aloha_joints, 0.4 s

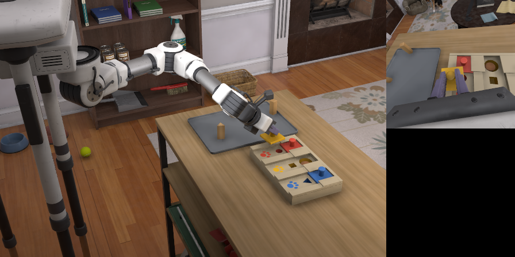R joints -43 86 96 114 142 93 -98, 821 -40 104, 65 32 -69, 44 -90 0, 21. Torso joints 631. Base. Camera 374 -1357 966, 12 84 -53, 99 -16 -4
[-0.743, 1.507, 1.674, 1.984, 2.478, 1.624, -1.714, 0.19, 0.631, 0.000, 0.000, 0.000]

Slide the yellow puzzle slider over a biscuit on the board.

[-0.566, 1.490, 1.668, 1.932, 2.486, 1.632, -1.713, 0.17, 0.631, 0.000, 0.000, 0.000]
